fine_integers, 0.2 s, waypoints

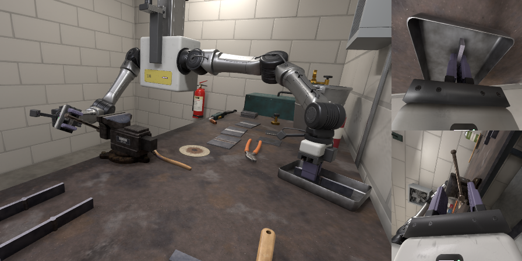R 592 106 90, 18 97 17, 49 6 -87, 44. L 275 827 24, 0 1 -100, -97 26 0, 6. Base. Camera 936 869 292, -79 -55 -28, -59 81 7
59238,10577,8975,-14030,-2098,-5598,4381,27484,82676,2377,-19076,24876,72,575,0,0,0

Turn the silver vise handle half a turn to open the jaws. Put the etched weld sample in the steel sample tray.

59249,10608,8984,-14024,-2097,-5599,4381,27507,82696,2100,-19064,24861,93,0,1,-2,0
